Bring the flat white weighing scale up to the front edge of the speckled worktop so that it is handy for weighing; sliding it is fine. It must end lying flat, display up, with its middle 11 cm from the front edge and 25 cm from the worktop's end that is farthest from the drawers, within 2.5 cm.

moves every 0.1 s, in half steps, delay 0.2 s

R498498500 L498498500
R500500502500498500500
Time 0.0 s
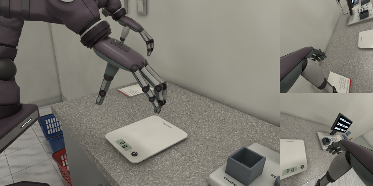C523 R493552365500600500599500486114t515476637i521609641m504609641r487610636l472611618e374494359 L493552486500600500401500514114t515524637i521391641m504391641r487390636l472389618e376488507

R504504504500494500500
R513512507498488498500
R523522512498480498500
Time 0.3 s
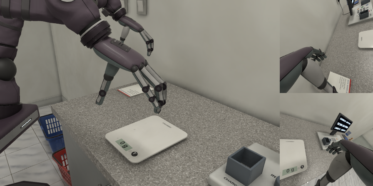C523 R494552365500600500599500486114t515476637i521609641m504609641r487610636l472611618e374495359 L493552486500600500401500514114t515524637i521391641m504391641r487390636l472389618e376488507

R534532519498472498500
R544544524496464498500
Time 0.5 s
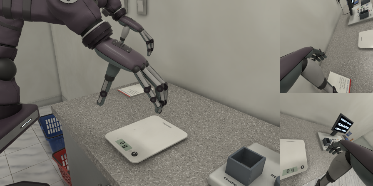C523 R495553365500600499599500490114t515476637i521609641m504609641r487610636l472611618e376496358 L493552486500600500401500514114t515524637i521391641m504391641r487390636l472389618e376488507

R553548529496458496500
R555554531496454496500
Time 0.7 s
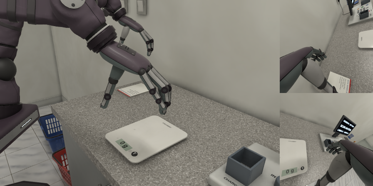C523 R497555366500600499600500495114t515476637i521609641m504609641r487610636l472611618e378497358 L493552486500600500401500514114t515524637i521391641m504391641r487390636l472389618e376488507

R555552529495454494500
R551548527495454494500
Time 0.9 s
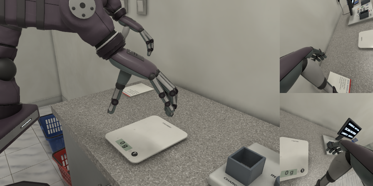C523 R501559369501600498600499507114t515476637i521609641m504609641r487610636l472611618e382500357 L493552486500600500401500514114t515524637i521391641m504391641r487390636l472389618e376488507

R542542522496454496500
R534536519496456496500
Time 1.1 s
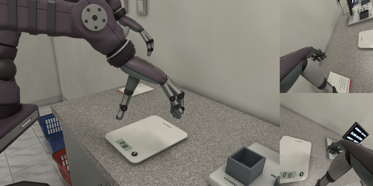C523 R507564372503600496597498523114t515476637i521609641m504609641r487610636l472611618e389506356 L493552486500600500401500514114t515524637i521391641m504391641r487390636l472389618e376488507

R534542519496460496500
R540558522498466496500
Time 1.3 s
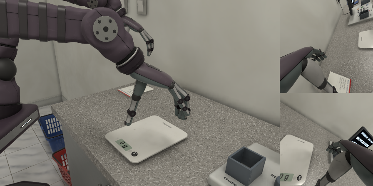C523 R510567373504600495595498532114t515476637i521609641m504609641r487610636l472611618e392508356 L493552486500600500401500514114t515524637i521391641m504391641r487390636l472389618e376488507

R544574524498474498500
R540582522498480498500
